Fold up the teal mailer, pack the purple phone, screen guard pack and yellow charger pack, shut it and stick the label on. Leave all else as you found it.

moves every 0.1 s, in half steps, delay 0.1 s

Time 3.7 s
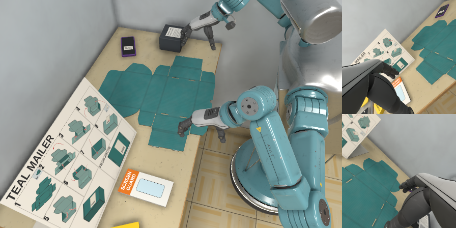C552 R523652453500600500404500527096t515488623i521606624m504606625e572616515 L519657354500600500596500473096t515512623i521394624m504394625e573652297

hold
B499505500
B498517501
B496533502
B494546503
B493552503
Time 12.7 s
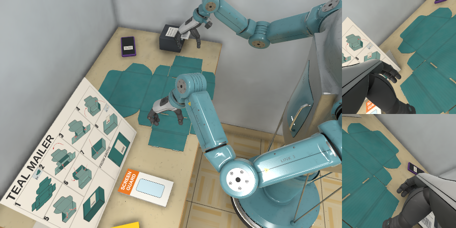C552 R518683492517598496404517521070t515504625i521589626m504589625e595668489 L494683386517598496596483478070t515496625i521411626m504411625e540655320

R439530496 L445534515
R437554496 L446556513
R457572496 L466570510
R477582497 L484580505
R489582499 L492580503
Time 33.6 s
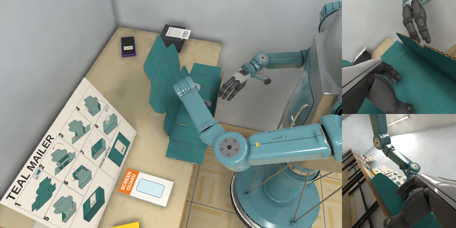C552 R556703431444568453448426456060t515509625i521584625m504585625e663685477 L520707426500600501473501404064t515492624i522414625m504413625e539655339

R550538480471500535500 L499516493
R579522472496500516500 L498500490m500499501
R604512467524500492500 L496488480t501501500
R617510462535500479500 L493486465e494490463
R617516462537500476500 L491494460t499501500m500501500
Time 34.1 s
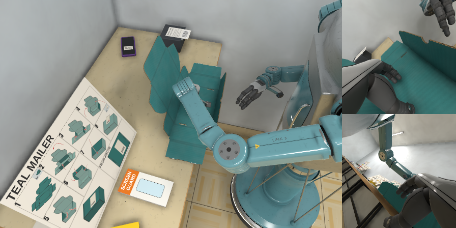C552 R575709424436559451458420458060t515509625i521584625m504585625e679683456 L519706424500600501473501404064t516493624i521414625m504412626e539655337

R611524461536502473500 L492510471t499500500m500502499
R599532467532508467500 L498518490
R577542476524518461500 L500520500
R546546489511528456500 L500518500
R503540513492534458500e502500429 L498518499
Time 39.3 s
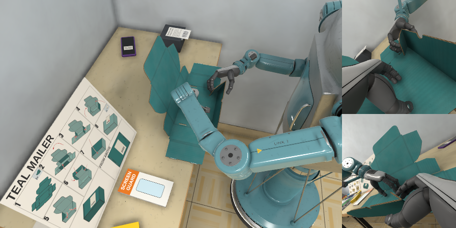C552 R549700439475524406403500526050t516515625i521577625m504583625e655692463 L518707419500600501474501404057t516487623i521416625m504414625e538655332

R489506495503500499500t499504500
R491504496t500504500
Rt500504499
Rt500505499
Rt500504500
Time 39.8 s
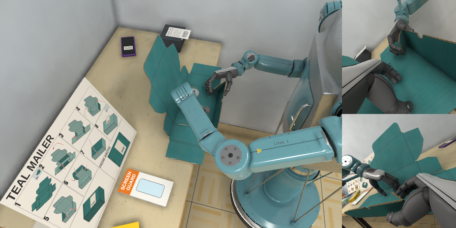C552 R548701438475526407403500526046t515520624i521580625m504583625e654693463 L518707419500600501474501404057t516487623i521416625m504414625e538655332

hold
Rt500502500
Rt500503500
Rt500503500
Rt500503500
Rt500503500
Rt500499500
Rt501512496i500490499m500495499
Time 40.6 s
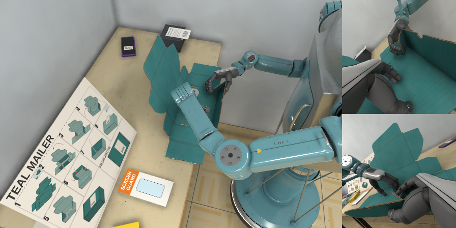C552 R548701438475526407403500526040t515526625i521580625m504583625e654693463 L518707419500600501474501404057t516487623i521416625m504414625e538655332

Rt502527490i499481497m500490498
Rt504537484i499474494m500486497
Rt503529487i499481495m500490498
Rt502520491i500484495m500490498
Ri500482494m500493499
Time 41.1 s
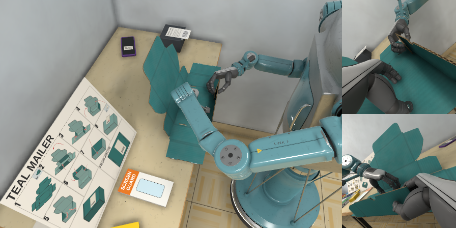C552 R548701438475526407403500526007t517546619i520565623m504569622e654693463 L518707419500600501474501404057t515487623i521415625m504414625e538655332

Rt501514494i500486496m500496500
Rt500505497i500495498m500502500
Rt500500499i500501500m500504500
Rt500499499i500502500m500505500
Rt500499500i500502500m500505501
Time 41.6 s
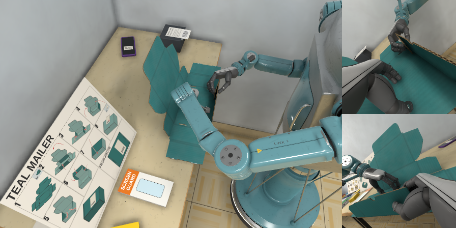C552 R548701438475526407404500526008t516544620i521566624m504568622e654693463 L518707419500600501474501404057t515487623i521415625m504414625e538655332

Rt500498500i499503500m500504501
Rt500491501i500507500m500507501
Rt499474503i500516501m500513501
Rt499464503i501521501m500515502
Rt499472503i501520501m500510502
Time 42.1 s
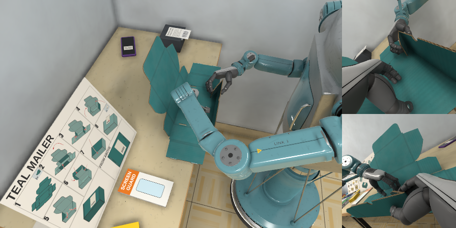C552 R548701438475526407403500526036t516528622i520578625m504580624e654693463 L518707419500600501474501404057t515487623i521415625m504414625e538655332

Rt500488501i501507500m500504501
Ri500497500
Ri500492500
hold
Rm500501500
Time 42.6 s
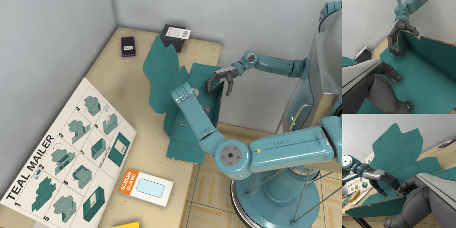C552 R548701438475526407403500526062t515509624i521586625m504587625e654693463 L518707419500600501474501404057t515487623i521415625m504414625e538655332

R495500502
R490498506m500501500
R488496510m500498500
R489494513m500497500
R491496513m500497500
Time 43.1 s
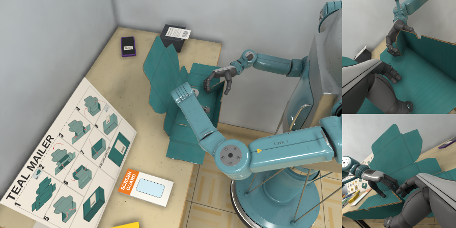C552 R546701439475526407403500526062t515509624i521584625m504587625e652693464 L518707419500600501474501404057t515487623i521415625m504414625e538655332

R492500516
R494500517
R496500521
R500500527
R502500532
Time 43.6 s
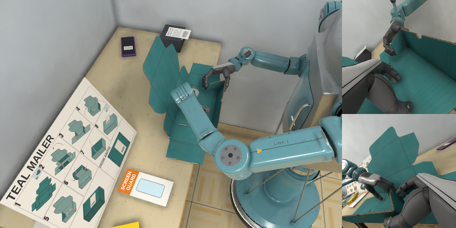C552 R545700444475526407403500526061t515509624i521584625m504585625e650693466 L518707419500600501474501404057t515487623i521415625m504414625e538655332

R504498538
R505498543
R508498551
R508496560503500499500
R490490578511500496500
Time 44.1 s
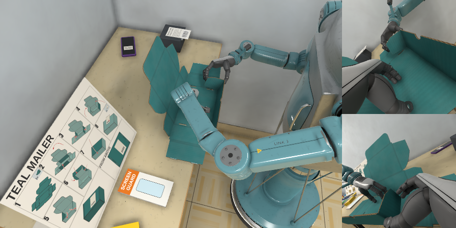C552 R547699456475526407403500526061t515509624i521584625m504585625e650691471 L518707419500600501474501404057t515487623i521415625m504414625e538655332

R467482593520498496500
R439482590523498494500
R419486578524500492500
R404492562526500493500
R396496551526500493500
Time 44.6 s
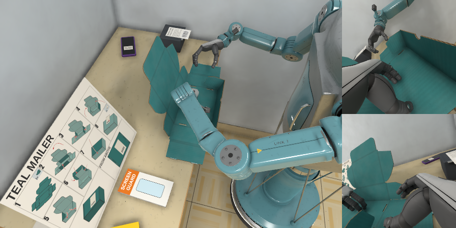C552 R533696477478543413403500525061t515509624i521584625m504585625e637685487 L518707419500600501474501404057t515487623i521415625m504414625e538655332

R391500539526502493500
R386504530528502494500
R384510518527500496500
R390514510525500495500
R429510503
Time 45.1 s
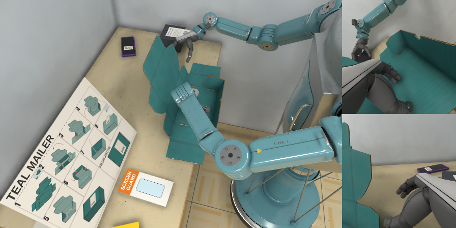C552 R505698487481563424403500524061t515509624i521584625m504585625e607674493 L518707419500600501474501404057t515487623i521415625m504414625e538655332

R472508493507502499500
R491524455
R492536422
R513522437
R538494477
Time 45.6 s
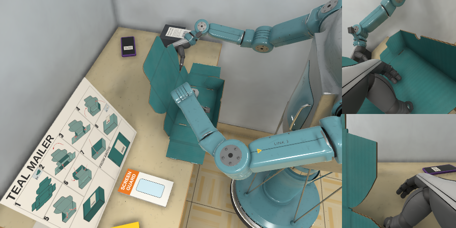C552 R498703477481567428403500525061t515509624i521584625m504585625e599672488 L518707419500600501474501404057t515487623i521415625m504414625e538655332

R555480487495500502500 Lt500505501
R558480473486500502500
R549486460475498505500
R538490456470498507500
R521498448467500508500t500499501
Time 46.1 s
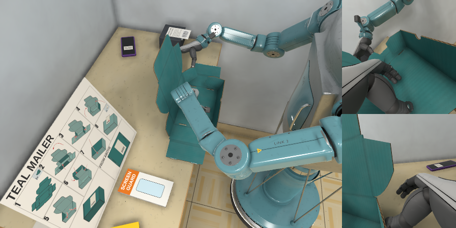C552 R512698470479557421403500525059t515510624i521584625m504585625e614680488 L518707420500600501474501404058t515487624i521415625m504414625e538655332

R508502444464500509500
R496506445467500508500t501498501
R487508451470500505500
R488508470482500504500
R494504490
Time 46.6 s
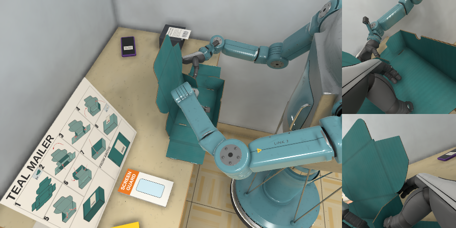C552 R512698456476531408403500525061t515509625i521584625m504585625e617687478 L518707419500600501474501404058t515487624i521415625m504414625e538655333

R498502499500500500500
Rt501500499
hold
hold
hold
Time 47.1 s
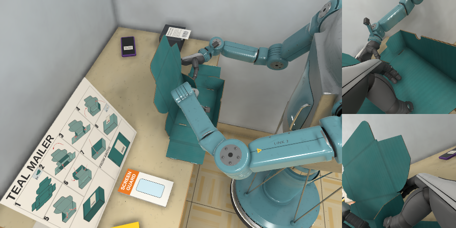C552 R512698456476530408403500525061t516509624i521584625m504585625e616687476 L518707419500600501474501404058t515487624i521415625m504414625e538655332

hold
R493508487493500501500t500506500i500495500m500495500
R487516473487500503500t499506500
R486518470490500502500t499501500i500495500m500495500
R489514477i500495500m500495500
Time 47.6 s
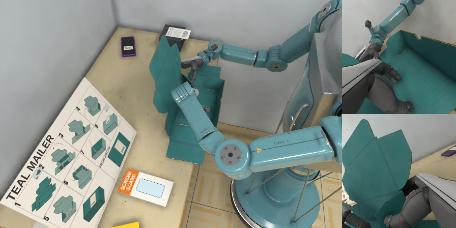C552 R510700452476525406403500525052t516513624i521580625m504581625e615688474 L518707419500600501474501404058t515487624i521415625m504414625e538655332

R496510482i500495500m500495500
R502506487503500499500i500495500m500495500
R505504489i500495500m500495500
R505504489503500499500i500496500m500495500
Ri500496500m500495500
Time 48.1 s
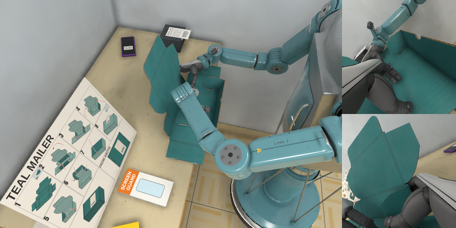C552 R511701448476525406403500525048t515510624i521573625m504573625e615689471 L518707419500600501474501404058t515487624i521415625m504414625e538655333

Ri500501500m500495500
Ri500501500m500495500
Rm500495500
Rm500495500
Rm500495500
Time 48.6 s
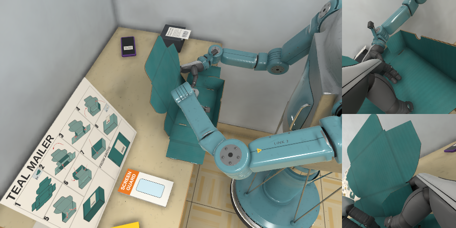C552 R511701448476526406403500525044t515510624i521573625m504566625e616689471 L518707419500600501474501404058t515487624i521415625m504414625e538655333

Rt500504500m500499500
Rt501519498i500490498m500496498
Rt503534494i499481495m500491496
Rt504540489i499475492m501486494
Rt502526491m501487494
Rt501518492i500482493m501484494
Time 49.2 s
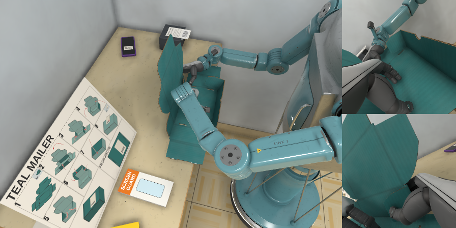C552 R511701448476526406403500525006t517538620i520559622m504557623e615689471 L518707419500600501474501404058t515487624i521415625m504414625e538655332

Rt500512496i500486496m500487496
Rt499511496
Rt499510497i499491497m498490496
Rt499512495i499490496m500490495
Rt500516494i499488495m500489494
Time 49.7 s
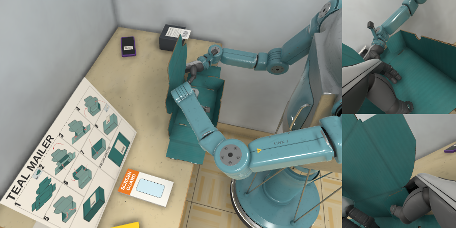C552 R511701448476526406403500525004t516536621i521555623m505554624e615689471 L518707419500600501473501404058t515487624i521415625m504414625e538655333

Rt500510496i499493497m500493496
Rt500502500i500499500m500499500
Rt500499500i501501500m501501500
Rt500498500i501502500m501502500
Rt500498500i500502500m500502500
Rt500497500i500502500m500502500
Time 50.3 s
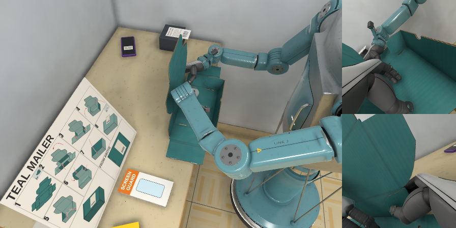C552 R511701448476526406403500525007t516534622i521557623m505556624e615689471 L518707419500600501474501404058t515487624i521415625m504414625e538655333

Rt500491501i500510501m500512500
Rt499482502i500519501m500521500
Rt499476502i500523501
Rt499478501i500513501m500513501
Rt499490501i500504501
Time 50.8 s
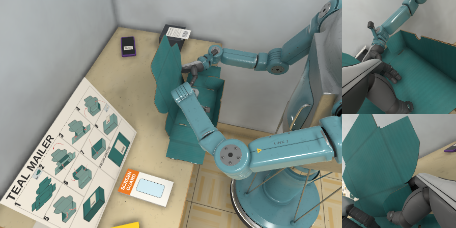C552 R511701448476526406403500525042t516517624i521575625m505574624e616689471 L518707419500600501474501404058t515487624i521415625m504414625e538655333

Rt500501501
R500500500t500506500
R502498501t500506500
R503496504t500502500
R505496507t500502500i500499500
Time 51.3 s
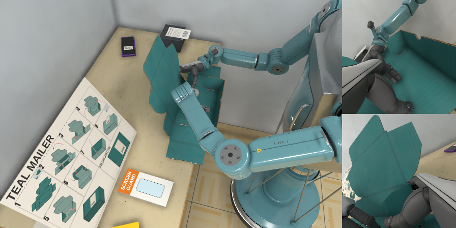C552 R511701448476526406403500525054t515511624i521579626m505579625e616689471 L518707419500600501474501404058t515487624i521415625m504414625e538655333

R506496510t500508500i500495500m500498500
R505498512t500509499i500495499
R504500513i500495499m500497499 L500504491
R507500517t500507499i500494499m500496499 L497468483
R511498519t500506500i500494500m500495500 L497436465504490496500
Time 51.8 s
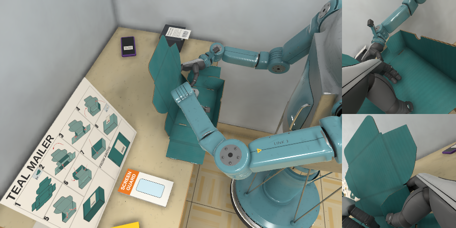C552 R513700450476526406403500525043t515518624i521575625m505577625e617689473 L518707419500600500473500404059t515488624i521415625m504414625e538655332

R513498524t500504500 L504426437509468487500t500502500i500499500
R514498530t500502500 L508442412513450479500
R513498536m500497500 L504454399514442476500e533488367
R516498544i500498500 L494462396513440475500
R516498553t500494500i500506500m499505500 L478470397513440475500
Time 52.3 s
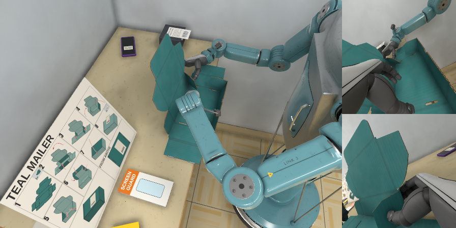C552 R516700457476526406403500525033t515523624i521570625m505572625e620688476 L519692402511599510505510401063t515492624i521414625m504414625e541651308

R521490553506496505500t500497500i500503500m499502500 L460482402513442475500
R530466544522484518500t500492500i500508500m500507500 L436496412514442476500
R536446527535474529500i500506500m500505500 L418506432514442476500
R530440506542468532500 L403516461513440475500
R521446488545468531500 L398524489512440477500
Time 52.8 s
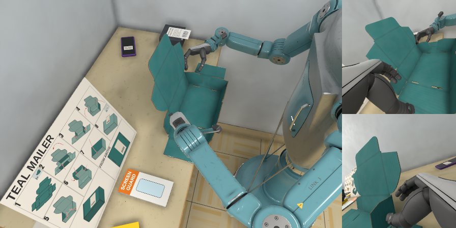C552 R523693469482537409402486514045t515517624i521577625m504577625e622685484 L506688379521593531558514420064t515492624i521414625m504414625e552648286

R513456473546468529500 L396528511513440478500e475514541
R506464461546466529500 L397526527513440478500
R500472451547466528500 L401524538511440479500
R498480445547466528500 L418520539509450482500
R496490440545466527500 L456512525504472491500
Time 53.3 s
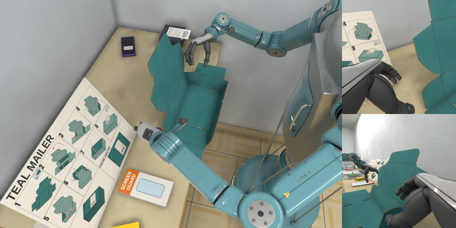C552 R526684462492569428411462474050t515515624i521579625m504579625e618680490 L479693382518583553593503463064t515492624i521414625m504414625e546652298

R493498438546466525500
R494510436546466525500 L499500502
R495520439546466525500
R497532443547466523500
R499542448547464523500
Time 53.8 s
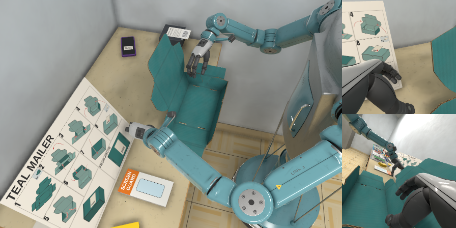C552 R525685447491591460435464433050t515515624i521579625m504579625e609677490 L473695385515581557597500475064t515492624i521414625m504414625e544653303

R502552452545464522500
R504560457545464522500
R507570463545464522500
R509568473536468518500
R507550486520482510500
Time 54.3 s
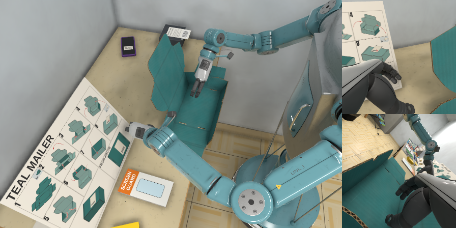C552 R525700436478598496468489406050t515515624i521579625m504579625e604676486 L473695386515581557597500475064t515492624i521414625m504414625e544653303

R502532496
R500524500
R502522501t500500501
R501522503
hold
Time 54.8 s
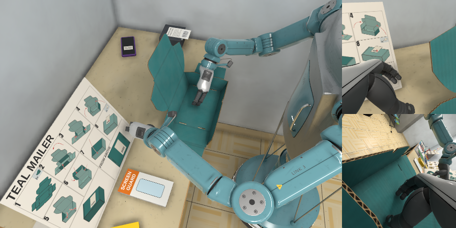C552 R526707435473596503475496403050t514514623i521579625m504579625e604677485 L474695385515581557597500475064t515492624i521414625m504414625e544653303

hold
Rt501500501
hold
Ri500500501
Rt502500501 L495502502
L494502504
hold
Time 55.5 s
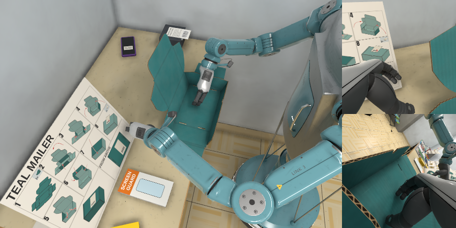C552 R526707434473596504475497403050t514514625i521579626m504579625e604677485 L474695385515581557597500475064t515492624i521414625m504414625e544653303

Ri501501500
hold
L499502502
Rt502500500 L504514522500502500500
Ri500501500 L511530550500506500500
L513540567500510500500
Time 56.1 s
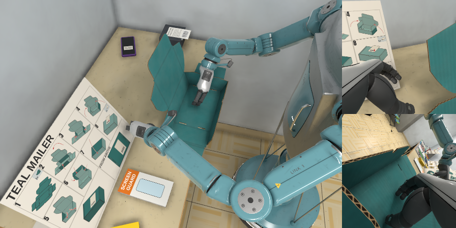C552 R526707435473596504475497403050t515514625i521579626m504579625e604677485 L474696389515581557597500474064t515492624i521414625m504414625e544653305

Ri500502500 L516540566500510500500
L525520535500506500500
L535496497
Rt503500500 L548484479508502497500
L561484486517502493500e528502440
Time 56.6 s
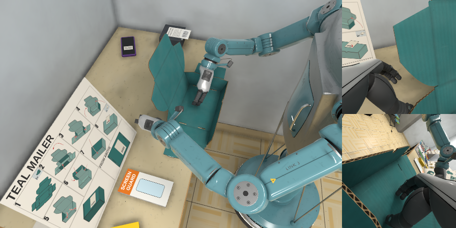C552 R526707435473596504475497403050t515515624i521579625m504579625e604677485 L482701397518581556595500468063t515492624i521414625m504414625e544657310

Rt503500500 L563488500528500489500
Rt503500501 L557494515538500486500t500501500
L548500529546502485500
L538504539547502483500t501502500
L526508546544500484500t501502500
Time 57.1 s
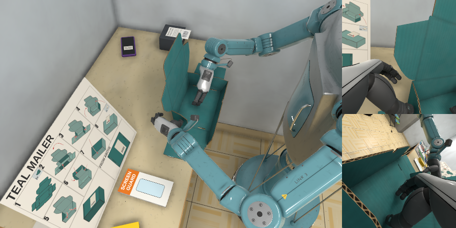C552 R526707435473596504475497403050t515514624i521579625m504579625e604677485 L497698401526557577595501467063t514492624i521414625m504414625e552662299

L514510547540498487500t501502500
L505508534527498491500
Lt501501500
L498502504503500499500
hold
